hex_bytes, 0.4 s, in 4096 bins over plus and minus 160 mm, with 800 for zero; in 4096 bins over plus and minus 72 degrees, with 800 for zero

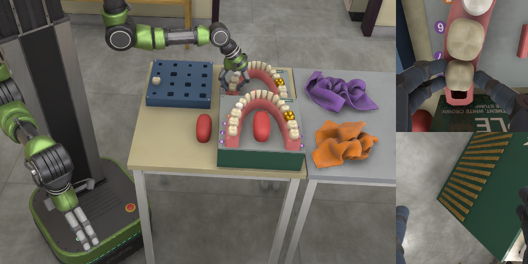R -289 991 610, 33 85 -41, 53 -53 -67, 126, tips 0 -75 146, 12 74 147, -12 74 147. L 147 1092 1334, -2 100 -1, 98 1 -19, 30, tips 0 22 145, 12 -25 146, -12 -25 146. Base. Camera 1153, 1 71 70, 100 -1 0

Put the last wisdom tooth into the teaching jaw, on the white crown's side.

7FF7FE7FC8008008000008008008008008008008008008007F35BE552835816A41B648008358028007E9802800800800800800800
